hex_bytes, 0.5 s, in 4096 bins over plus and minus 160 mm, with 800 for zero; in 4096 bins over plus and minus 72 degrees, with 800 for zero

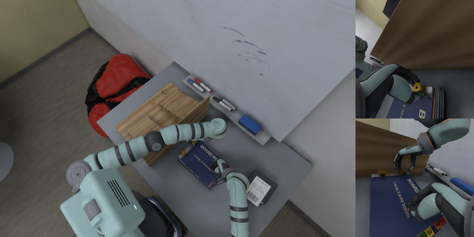R 88 1058 260, -49 87 6, 11 -1 99, 0, tips 13 34 102, 19 41 105, 4 35 100. L 8 1048 394, -4 100 0, 100 4 4, 18, tips 13 -25 104, 20 -55 105, 5 -57 105. Base. Camera 1872, -7 89 45, 100 8 0

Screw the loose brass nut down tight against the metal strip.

800800800800800800FE48008008008008008008008008007E97EB80D805844DECF7D800800800800800800800800800800800800
